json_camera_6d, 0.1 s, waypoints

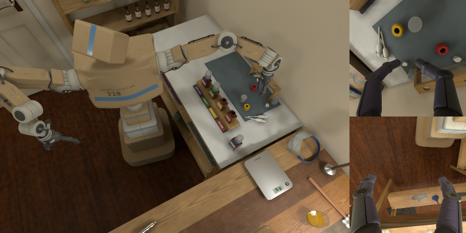R -568 145 1002, 1 43 90, 97 -23 10, 126, tips 0 -74 146, 0 74 147. L 512 -156 1182, 9 56 83, 5 -83 56, 29, tips 0 23 146, 0 -22 147. Base. Camera 1145, -1 -43 -90
{"right": {"position": [-0.568, 0.145, 1.002], "rotation": [-0.248, -0.873, 0.420, 0.969, -0.228, 0.098], "gripper": 0.126, "thumb": [0.000, -0.074, 0.146], "index": [0.000, 0.074, 0.147]}, "left": {"position": [0.512, -0.156, 1.182], "rotation": [-0.995, 0.014, 0.102, 0.045, -0.830, 0.555], "gripper": 0.029, "thumb": [0.000, 0.023, 0.146], "index": [0.000, -0.022, 0.147]}, "base": [0.000, 0.000, 0.000]}

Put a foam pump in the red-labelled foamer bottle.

{"right": {"position": [-0.568, 0.145, 1.002], "rotation": [-0.248, -0.872, 0.421, 0.969, -0.229, 0.096], "gripper": 0.126, "thumb": [0.000, -0.074, 0.146], "index": [0.000, 0.074, 0.147]}, "left": {"position": [0.511, -0.156, 1.181], "rotation": [-0.995, 0.014, 0.102, 0.045, -0.831, 0.555], "gripper": 0.029, "thumb": [0.000, 0.023, 0.146], "index": [0.000, -0.023, 0.147]}, "base": [0.059, 0.014, 0.000]}
